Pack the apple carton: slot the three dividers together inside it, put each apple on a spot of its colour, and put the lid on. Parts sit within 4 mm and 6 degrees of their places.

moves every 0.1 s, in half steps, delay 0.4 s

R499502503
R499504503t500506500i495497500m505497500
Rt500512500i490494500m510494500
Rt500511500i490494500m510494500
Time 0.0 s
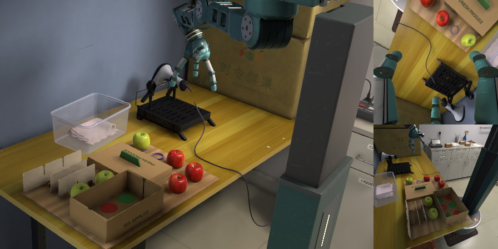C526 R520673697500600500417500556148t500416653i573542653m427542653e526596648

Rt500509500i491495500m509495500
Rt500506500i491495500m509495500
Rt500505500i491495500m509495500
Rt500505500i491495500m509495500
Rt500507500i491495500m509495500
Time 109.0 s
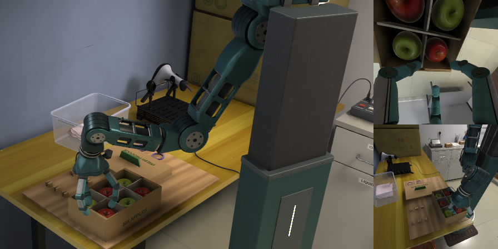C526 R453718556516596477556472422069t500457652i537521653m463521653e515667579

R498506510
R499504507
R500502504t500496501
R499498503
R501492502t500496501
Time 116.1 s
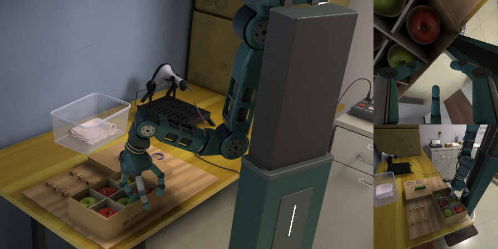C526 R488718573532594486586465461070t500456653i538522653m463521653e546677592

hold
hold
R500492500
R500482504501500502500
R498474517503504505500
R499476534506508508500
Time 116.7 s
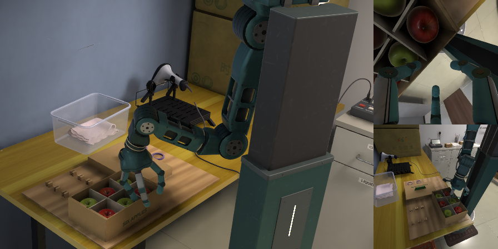C526 R488717573532594485585465462070t500456653i538522653m463521653e545677592

R498484557512514514500
R497496573518518518500
R496506585521522519500
R496514588521522519500
R496518588521522519500
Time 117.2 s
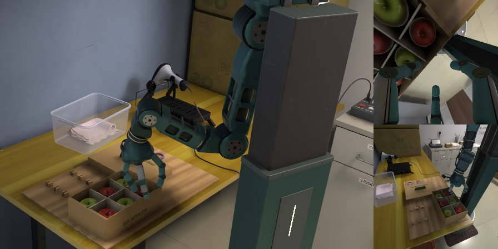C526 R488711579526596488585472456070t500457653i538522653m463521653e547677593

R495518586523522518500
R495516574522518516500
R495516561520514512500
R498522539513510507500
R498530521507506505500
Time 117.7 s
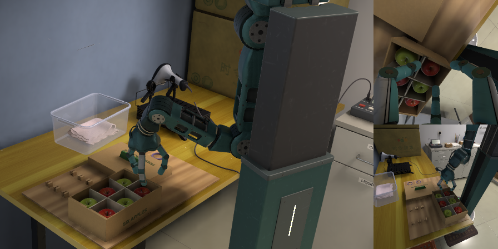C526 R486714602509600502577494437070t500457653i538522653m463521653e557678594

R499536507
R500538500
R503530496
R504518494
R504508491
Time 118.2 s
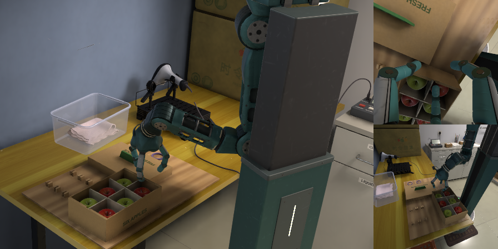C526 R485719612503599511572506431070t500457653i538522653m463521653e560677594

R503504489
Rm497502500
R501502497
R502498499m496502501
R500492500m496502501
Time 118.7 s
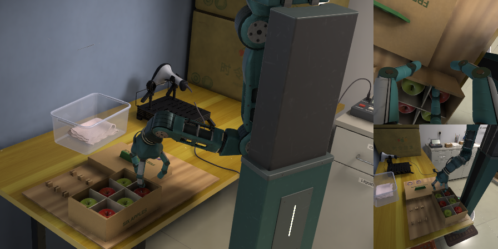C526 R486724610502599512572506431068t500457653i538522653m465520652e562677594

R500486500
R500484500m499501500
R500490500m501500500
hold
hold
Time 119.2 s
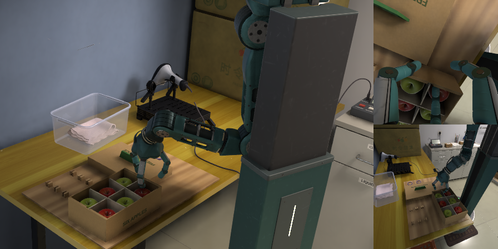C526 R486722610503599511572506431071t500457653i538522653m462522653e563677594

R500502500
Rt500501500m501499500
R498496501500502500500t500506500i495497500m506497500
R497488504500504500500t500512500i490494500m511494500
R494480510496510502500t500512500i489494500m511494500
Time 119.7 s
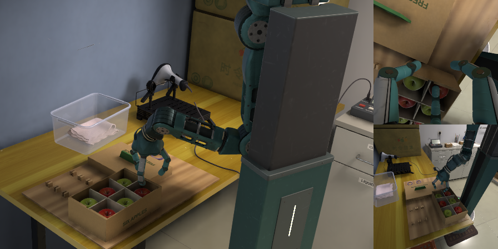C526 R486720610503599512572506431071t500457653i538522653m462522653e562677594

R492476520496520505500t500513500i489494500m512493500
R489480526494528505500t500505500i495497500m505497500
R488488529492532506500t500505498i494497498m507496497
R486494530493534508500t500503500i498499500m503498500
R487498531493534508500t500502499i498499499m503499499
R487500531496532509500t500504499i494497498m506497498
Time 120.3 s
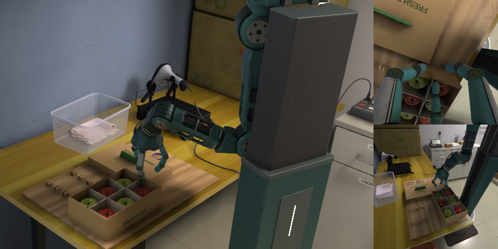C526 R485716612502600509564506424041t500472653i526515653m475515653e558678594

R486502530496532509500t500502500i499499500m501499500
R486502530496534509500t500501500i499499500m502499500
R486502530496534509500t500504499i495497498m505497498
R488504529497532511500t500499500i501500500m500500501
R488502529498532510500t500503499i496498499m504498498
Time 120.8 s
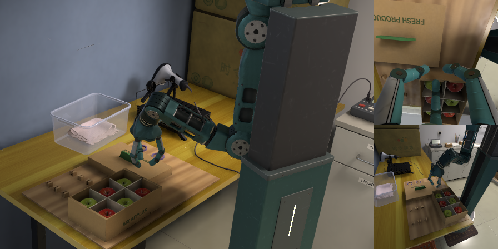C526 R481714620496600503539504408029t500477651i520512651m481511651e553678594

R489504531498532510500t500498501i502501502m496502502
R486502530498534510500t500501500i499499500m501499499
R486502530499534512500t500498502i502501502m496502502
R487502527501532511500
R488504529501532511500
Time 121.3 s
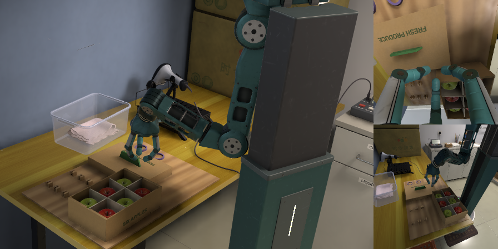C526 R478714627489599502513503401026t500478651i519511651m483510651e549678595

R488504529500532509500
R488502529501532511500
R486502530503534510500
R487502527503534510500
R487504527503532510500
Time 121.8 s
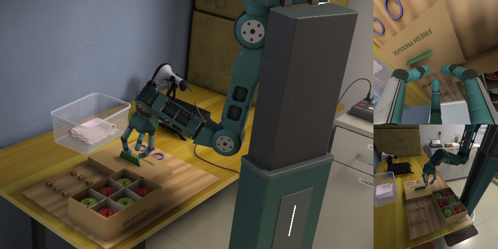C526 R474714635479598506481502402030t500477653i520512653m480511653e543677597

R487502527503532510500
R487502527505532509500
R488502524505528509500
R493504517503520505500
R496502509502510504500
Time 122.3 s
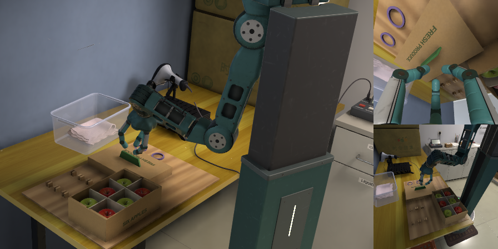C526 R471714643474595515453501412030t500477653i520512653m480512653e538676599

R497502504
hold
hold
R500504500
R500510500
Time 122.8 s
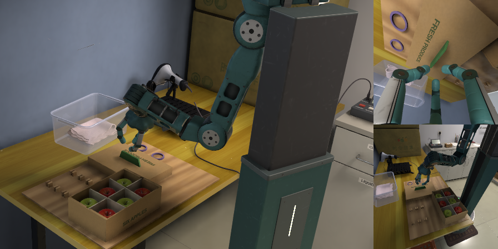C526 R468714647472593522438500421030t500477653i520512653m480512653e535676600

R502518499
R502534499500502500500
R500546500
R500554500
R500552500
R500542500
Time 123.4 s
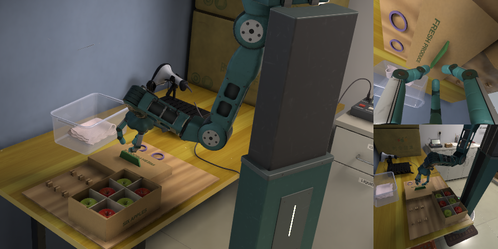C526 R468716647472593522438500422030t500477653i520512653m480512653e535676600

R500526500t500504500i497498500m503498500
R500514500t500506500i495497500m505497500
R500508500t500506500
Rt500506500i495497500m505497500
Rt500506500i495497500m505497500
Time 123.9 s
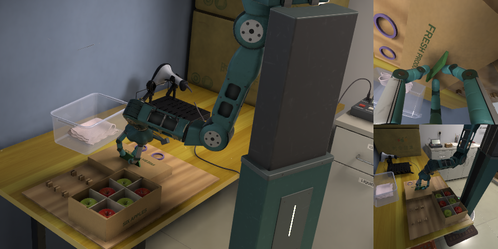C526 R469728647472593522437500422030t500477653i520512653m480512653e536676600

Rt500506500m505497500
Rt500501499i495497500m505497500
Ri495497500m505497500
Ri499500500m506497500
Rm506496499
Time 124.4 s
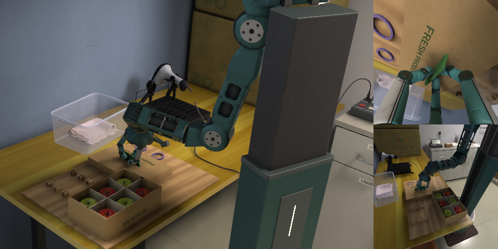C526 R469729647472593523437500422014t500485653i513508653m486508653e536676599

R498500501t500507497i492495495m507496495
R501490502t500518490i478487485m520488484
R500476500t500527483i468482474m530483472
R499452498500498500500t500530481i468481471m531482471
R499430494500494500500t500529482m531482471
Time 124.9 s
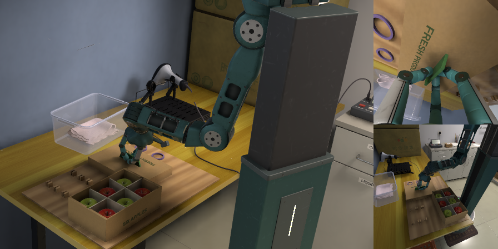C526 R469729647472593523437500422007t500484653i510506653m492504654e536676600

R499416489500484500500t500528482
R500416482500472500500
R501436475500464500500
R501460472500462500500
R499482471500460500500
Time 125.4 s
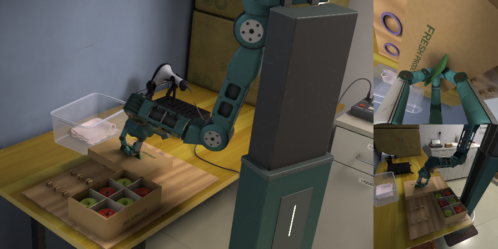C526 R469717647471593522440500420000t500487652i505503651m495503651e536676599

R499494471500460500500
R499502471500460500500
R499504471500460500500
R500506473500460500500
R500506473500460500500
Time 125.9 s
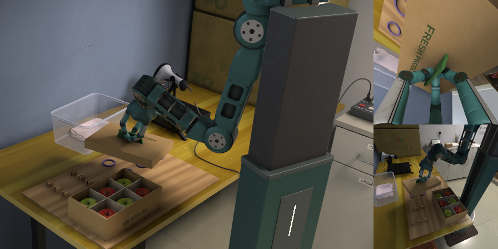C526 R468704640466593511468500405000t500487652i505503651m495503651e541677598

R499506471500462500500
R499504471499462503500
R499506471499460503500
R500504473500460500500
R499506471500460500500
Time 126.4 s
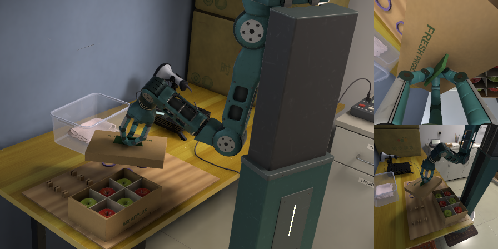C526 R468705632465594499503500400000t500487652i505503651m495503651e548678596

R499506471500460500500
R499506471500460500500
R497504472500460500500
R499504471498462501500
R499506471498462501500
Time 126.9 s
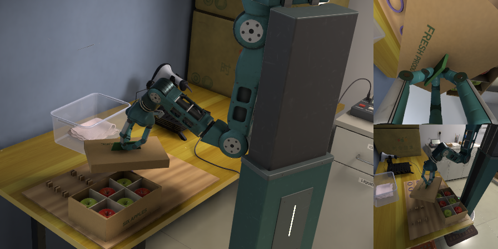C526 R468706625466593488534500406000t500487652i505503651m495503651e551678595

R499506471500462500500
R498506474500462500500
R496504479500470500500
R498504487498480501500
R499502494
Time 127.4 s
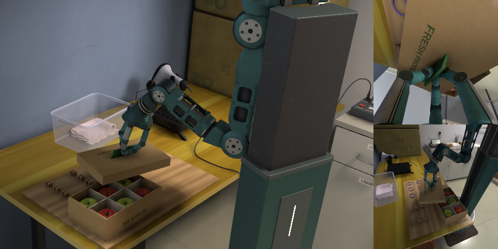C526 R468707617473593476567500426000t500487652i505503651m495503651e552678594

hold
hold
R500502491
R500502478
R500502457502500499500
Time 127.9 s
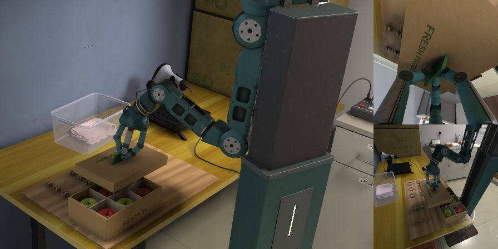C526 R467707613478593471580500440000t500487652i505503651m495503651e551678595

R500502439503500501500
R498502418
R497500407
R498500409502500499500
R498502422
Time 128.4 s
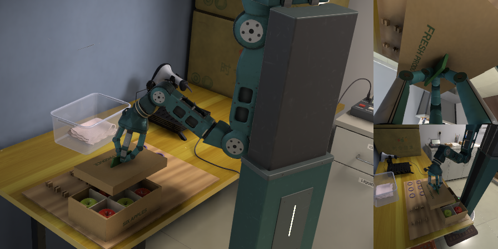C526 R467707605478594472580500440000t500487652i505503651m495503651e554678594

R498504443
R500508464
R500514482
R499520494
R500524500
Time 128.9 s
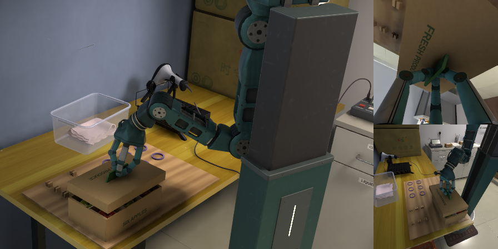C526 R467707585478594473580502440000t500487652i505503651m495503651e555678594

R501526502
R501532502
R498536501501500502500
R500530500
R500522500
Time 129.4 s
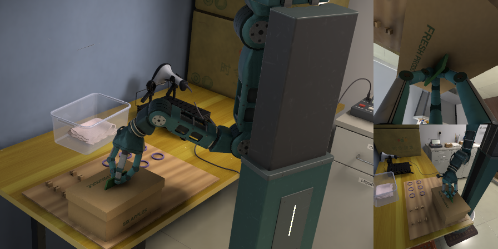C526 R467711582478594473580501440000t500487652i505503651m495503651e556678594

hold
hold
hold
hold
hold
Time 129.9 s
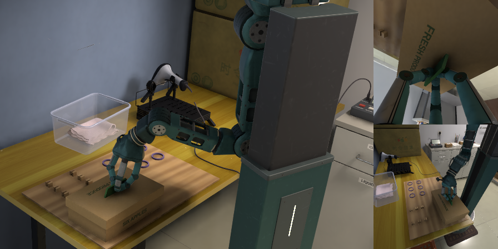C526 R467717582478594473580502440000t500487652i505503651m495503651e558678595

hold
hold
hold
hold
hold
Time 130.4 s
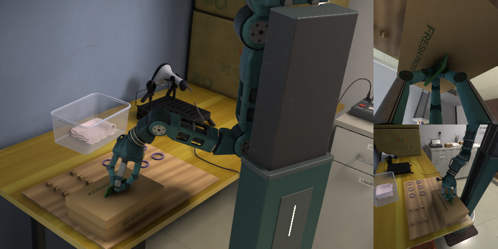C526 R466717582478594473580502440000t500487652i505503651m495503651e558678595

hold
hold
hold
hold
hold
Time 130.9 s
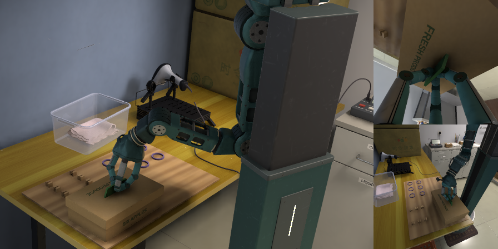C526 R466717582478594473580502440000t500487652i505503651m495503651e558678595

hold
hold
hold
Rt500521488i477487482m523487481
R502504499t500506497i493496496m507496496
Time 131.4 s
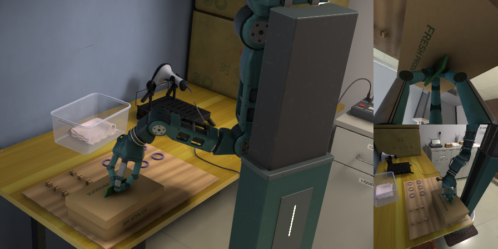C526 R466717582478594473580502440000t500487652i505503651m495503651e558678595

Rt500499500i501500500m499500500
R500502500t500499500
R500502500t500499500i501501500m499501500
R500498500t500499499i502501499m498501499
R500494500t500494500i507504500m493504500
R500486500t500493500i509505501m491505501
R503464501m492505501
R505440502t500498500i505503501
